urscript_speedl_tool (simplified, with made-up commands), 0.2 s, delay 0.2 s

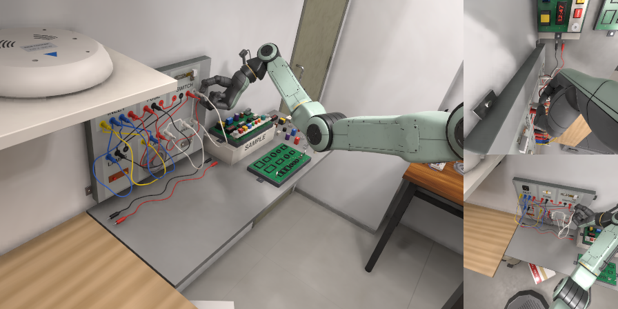R -42 503 1077, -96 6 -29, 8 99 -6, 0, tips 21 42 129, 25 66 132, 8 54 76, -13 51 68. Base. Camera 790, 7 55 83, 99 -13 0

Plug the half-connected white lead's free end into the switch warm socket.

speedl(in_tool([0.002, -0.002, 0.002, 0.00, 0.00, 0.00]), a=5)
rq_move(254)
set_thumb([0.000, 0.000, 0.000])
set_index([0.000, 0.000, 0.000])
set_middle([0.000, 0.000, 0.000])
set_ring([0.000, 0.000, 0.000])
set_base([0.000, 0.000, 0.00])
